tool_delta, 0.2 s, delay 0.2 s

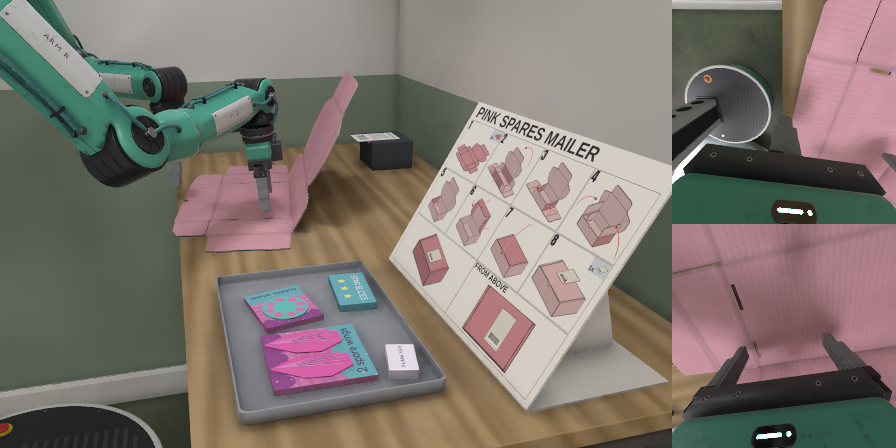R -148 402 1202, 8 100 0, -8 0 100, 110. L -358 392 1289, 1 100 0, 100 -1 8, 0. Base. Camera 436, 0 36 93, 100 0 0

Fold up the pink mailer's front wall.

R504503528500500500499 L499499499500500500500 B500500500
